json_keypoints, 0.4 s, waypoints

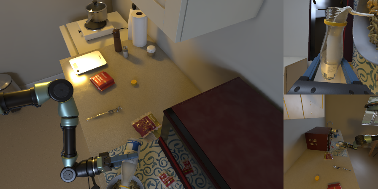R 511 -258 145, 96 -27 4, 5 7 -100, 56. Camera 432 -485 833, 27 56 -78, 89 -45 -1
{"arm": {"points": [396.1, -225.0, 141.1, 509.4, -260.2, 183.3, 513.6, -255.2, 107.3]}}

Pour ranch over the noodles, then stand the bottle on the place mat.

{"arm": {"points": [395.8, -225.1, 142.2, 509.4, -259.8, 178.9, 513.0, -255.6, 114.1]}}
